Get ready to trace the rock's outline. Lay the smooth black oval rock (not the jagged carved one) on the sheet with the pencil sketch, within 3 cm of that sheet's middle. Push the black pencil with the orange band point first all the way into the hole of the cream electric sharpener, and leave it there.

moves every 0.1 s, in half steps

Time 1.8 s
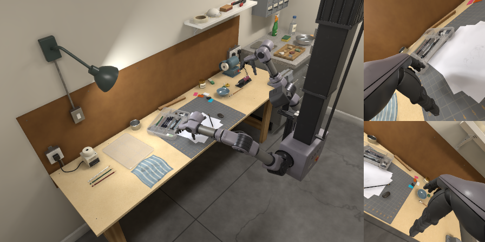C538 R598729664500600500431500572096t515488623i526605624m505606625r484606622l460602603e652746619 L488798587500600500570500428096t515512623i526395624m505394625r484394622l460398603e561753513

hold
Lm500502500
Lm500519499r501511501l500502501
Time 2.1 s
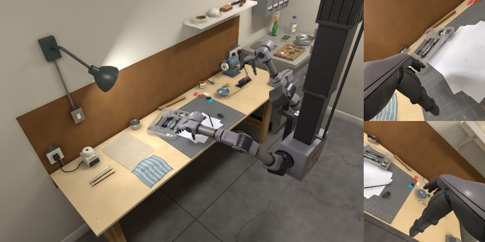C538 R598729664500600500431500572096t515488623i526605624m505606625r484606622l460602603e652746619 L488798587500600500570500428096t515512623i526395624m505395625r484394622l460398603e561753513

Lm500544485r504542494l505524507
Lm500556462r505563467l511553495
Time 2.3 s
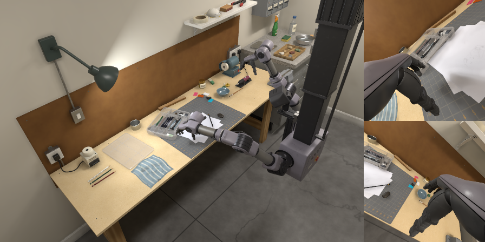C538 R598729664500600500431500572096t515488623i526605624m505606625r484606622l460602603e652746619 L488798587500600500570500428092t515512623i526395624m505415623r485409623l462404606e561753513

Li500501500m500542456r504552447l512561467
Lm500519468r501524456l507540453
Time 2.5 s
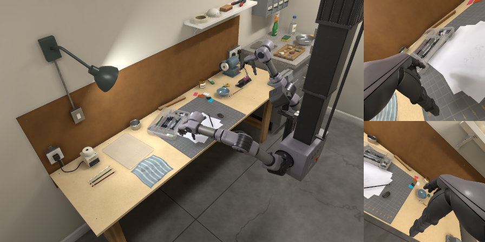C538 R598729664500600500431500572096t515488623i526605624m505606625r484606622l460602603e652746619 L488798587500600500570500428072t515512623i526396625m505454586r489460581l473459588e561753513

Lr500505478l502512465
Li500499500m500502493r500501493l499499484
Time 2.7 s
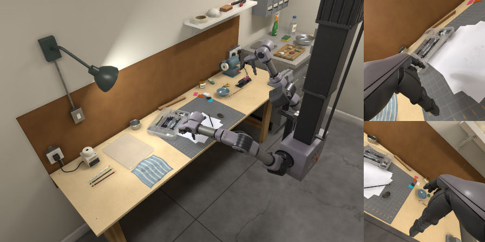C538 R598729664500600500431500572096t515488623i526605624m505606625r484606622l460602603e652746619 L488798587500600500570500428071t515512623i526396625m505456579r489461571l473463564e561753513

Lm500500495r500500495l500499494
Ll500500496 B499501497
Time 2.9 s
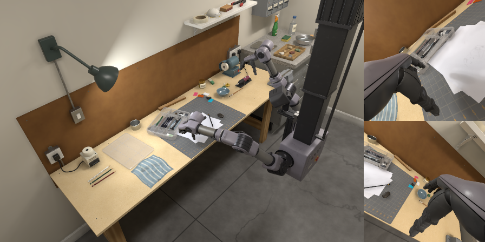C538 R598729664500600500431500572096t515488623i526605624m505606625r484606622l460602603e652746619 L488798587500600500570500428072t515512623i526395624m505457575r489461567l473462561e561753513

B497503491
B493507481
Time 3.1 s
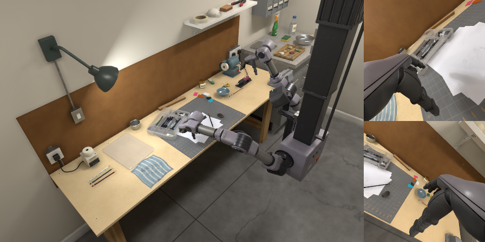C538 R599729664500600500432500573096t515488623i526605624m505606625r484606622l460602603e653746618 L488798589500600500568500427072t515512623i526395625m505456574r489460566l473463560e561753514

B489511472
B486515462
